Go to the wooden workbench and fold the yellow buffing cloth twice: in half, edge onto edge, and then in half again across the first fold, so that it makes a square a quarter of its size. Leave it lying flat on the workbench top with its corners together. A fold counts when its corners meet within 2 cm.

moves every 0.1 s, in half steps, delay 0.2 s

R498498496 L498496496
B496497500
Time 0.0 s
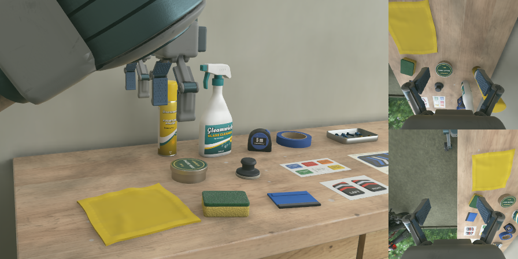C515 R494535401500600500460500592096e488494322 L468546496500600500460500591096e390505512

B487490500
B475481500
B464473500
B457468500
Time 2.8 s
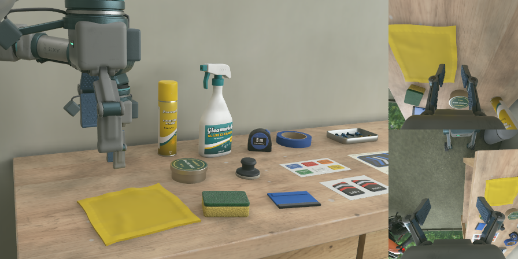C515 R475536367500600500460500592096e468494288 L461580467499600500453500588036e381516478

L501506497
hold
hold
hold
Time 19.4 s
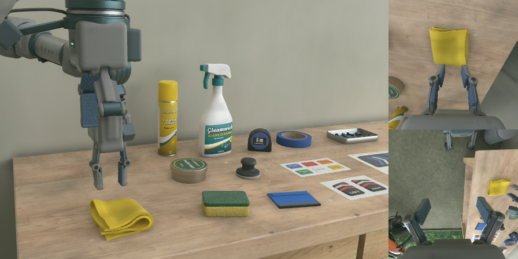C515 R475536367499600500460500592096e468494288 L463579440500600499411500454036e389511473

L497548499
L497554499
L499544498e514516497
L499532498
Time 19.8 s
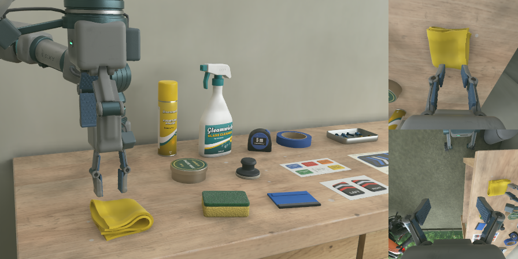C515 R475536367500600500460500592096e468494288 L462584440500600500411500454036e390514473

L497520499
L497510499
hold
L499502498501500502500
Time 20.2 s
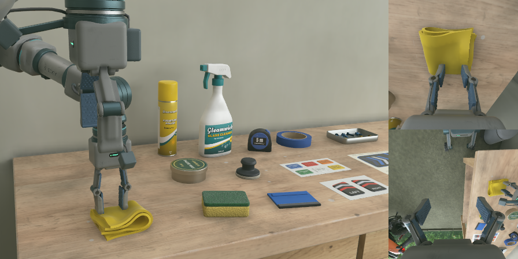C515 R475536367499600500460500592096e468494288 L462592440500600500411500454036e391516473

hold
hold
hold
L497472499500500500534
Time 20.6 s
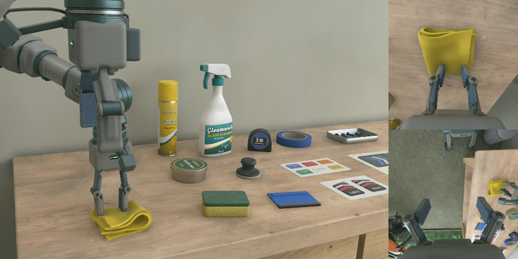C515 R475536367500600500460500592096e468494288 L463592440500600500411500454036e392517473

L497442499
L492416507
L483402516
L472398529
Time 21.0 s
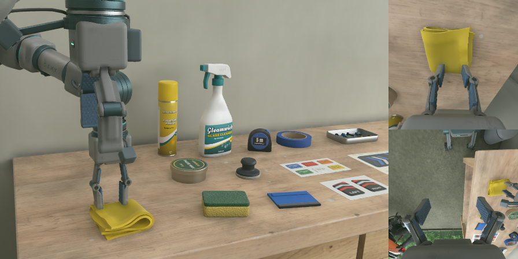C515 R475536367499600500460500592096e468494288 L462587441500600500411500454044e391515473

L466406541e455466509
L459412550
L457420551
L463438541
